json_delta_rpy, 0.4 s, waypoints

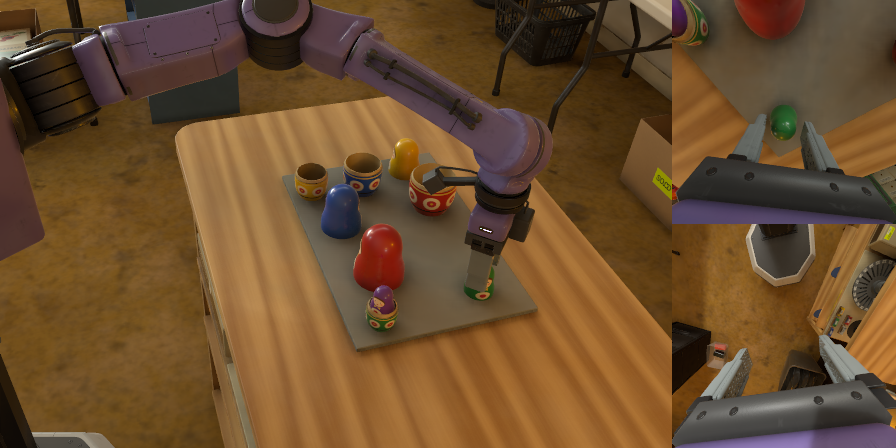R 356 -47 254, 0 0 -100, 0 100 0, 94. L 524 590 51, 0 0 -100, -30 96 0, 49. Base. Camera 871 -113 768, -50 57 -65, 72 69 4

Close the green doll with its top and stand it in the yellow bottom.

{"right": {"position": {"x": -0.3, "y": -0.4, "z": 0.1}}, "left": {"position": {"x": -0.4, "y": -0.3, "z": -5.8}, "rotation": {"roll": 0.0, "pitch": -0.2, "yaw": 0.0}}}
